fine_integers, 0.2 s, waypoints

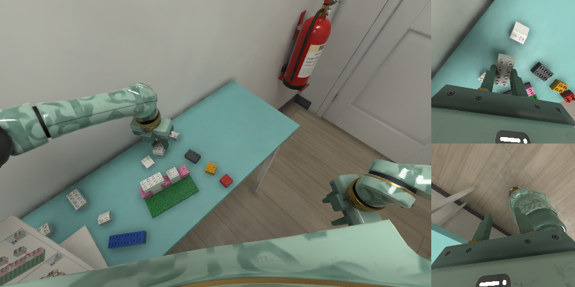R 202 -343 71, 1 1 -100, -100 3 -1, 48. L 497 121 59, 1 0 -100, -34 -94 0, 30. Base. Head -9 57. Camera 116 -10 621, 53 -8 -84, -15 -99 0
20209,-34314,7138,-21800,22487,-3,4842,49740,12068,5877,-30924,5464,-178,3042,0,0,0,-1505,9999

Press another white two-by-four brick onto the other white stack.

20172,-34306,7148,-21800,22486,-10,4842,45599,10534,9434,-29677,10197,-29,2061,-1,1,1,-1507,9990
